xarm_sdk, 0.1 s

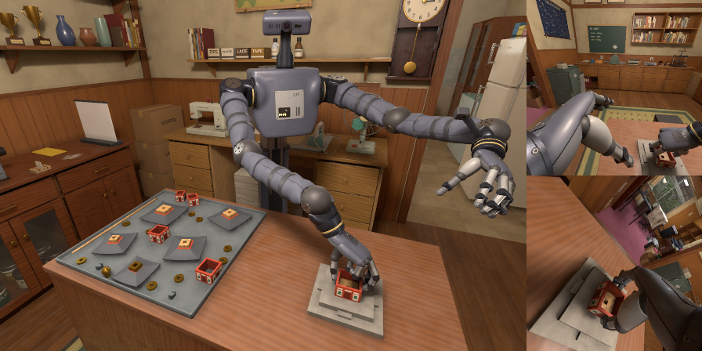R 741 -60 63, 16 -12 -98, 61 79 0, 55, tips 15 11 124, 24 82 125, 6 82 125, -10 42 56, -22 42 51. L 787 145 293, 3 -70 -71, -93 24 -28, 96, tips 15 12 123, 21 -106 124, 4 -106 125, -13 -107 122, -28 -104 102. Base. Camera 1151 -387 580, -88 23 -42, 26 97 -1
right.set_servo_cartesian([740.5, -59.7, 63.0, 179.9, 11.7, 142.4])
right.set_gripper_position(491)
right.move_thumb(15.2, 11.4, 124.3)
right.move_index(23.9, 81.8, 125.4)
right.move_middle(6.0, 82.1, 125.3)
right.move_ring(-10.1, 42.5, 56.1)
right.move_little(-21.8, 41.9, 50.9)
left.set_servo_cartesian([786.6, 144.9, 292.9, -158.8, -40.2, -118.5])
left.set_gripper_position(850)
left.move_thumb(15.1, 12.0, 123.1)
left.move_index(21.1, -105.7, 124.2)
left.move_middle(4.0, -106.2, 125.3)
left.move_ring(-12.5, -106.9, 121.5)
left.move_little(-28.1, -104.4, 102.2)
base.move(0.0, 0.0, 0.0)

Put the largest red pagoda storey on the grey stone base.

right.set_servo_cartesian([740.5, -60.6, 65.7, 179.8, 11.7, 142.3])
right.set_gripper_position(515)
right.move_thumb(15.2, 9.4, 124.3)
right.move_index(23.9, 83.8, 125.4)
right.move_middle(6.0, 84.1, 125.3)
right.move_ring(-10.5, 42.0, 56.6)
right.move_little(-21.2, 41.1, 51.4)
left.set_servo_cartesian([786.5, 144.8, 293.0, -158.8, -40.2, -118.5])
base.move(0.3, 0.0, 0.0)
